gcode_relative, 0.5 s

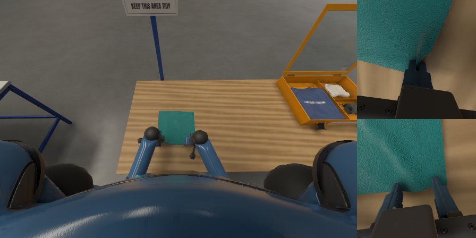R 351 -73 21, 20 14 -97, 2 -99 -14, 51. L 366 131 19, 18 0 -98, -98 -2 -18, 4. Base. Head 0 60. Camera 96 1 788, 50 0 -87, 0 -100 0

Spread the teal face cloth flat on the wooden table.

T1 G91 G1 X0.2 Y-7.3 Z1.0 A-0.2 B0.3 C-0.5 S51.8
T2 G91 G1 X0.0 Y0.0 Z0.0 A0.0 B0.0 C0.0 S0.0
